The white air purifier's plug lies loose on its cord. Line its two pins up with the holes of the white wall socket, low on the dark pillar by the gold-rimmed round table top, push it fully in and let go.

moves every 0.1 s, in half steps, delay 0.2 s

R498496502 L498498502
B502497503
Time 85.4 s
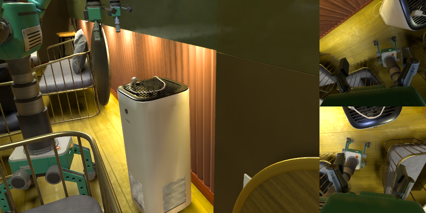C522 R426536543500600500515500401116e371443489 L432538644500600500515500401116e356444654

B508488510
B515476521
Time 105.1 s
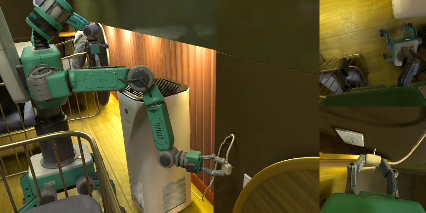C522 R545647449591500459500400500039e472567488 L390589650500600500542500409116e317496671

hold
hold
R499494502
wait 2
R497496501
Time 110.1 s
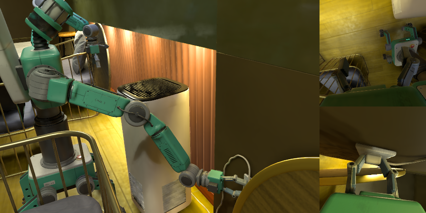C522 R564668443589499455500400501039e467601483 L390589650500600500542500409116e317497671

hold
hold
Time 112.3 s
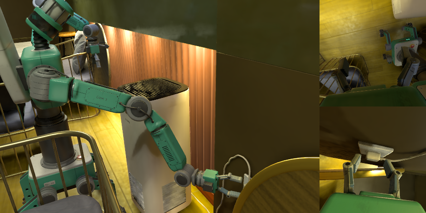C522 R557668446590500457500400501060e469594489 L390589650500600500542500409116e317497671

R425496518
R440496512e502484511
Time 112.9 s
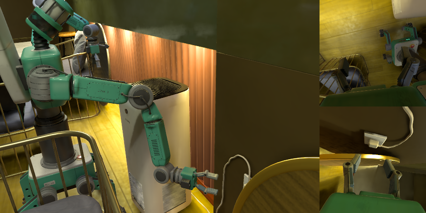C522 R537668451590500457500400501060e470588494 L390589650500600500542500409116e317496671

hold
R500496500
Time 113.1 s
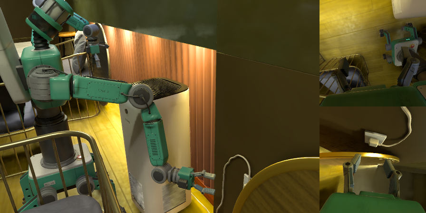C522 R536668451590499457500400501060e470588495 L390589650500600500542500409116e317496671

hold
hold
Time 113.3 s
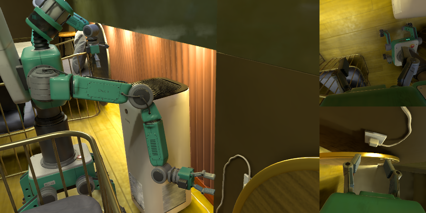C522 R536668451590499457500400501060e470588495 L390589650500600500542500409116e317496671

hold
hold
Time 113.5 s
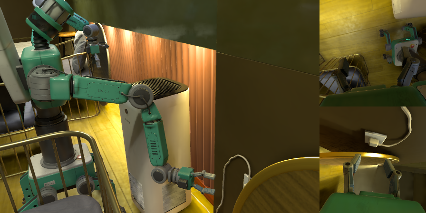C522 R536668451590499457500400501060e470588495 L390589650500600500542500409116e317496671

hold
hold
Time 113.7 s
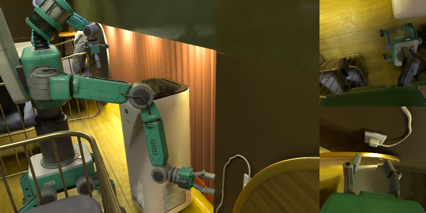C522 R536668451590499457500400501060e470588495 L390589650500600500542500409116e317496671

hold
hold
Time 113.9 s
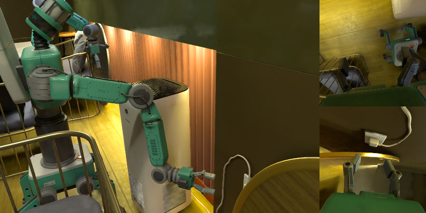C522 R536668451590499457500400501060e470588495 L390589650500600500542500409116e317496671

done
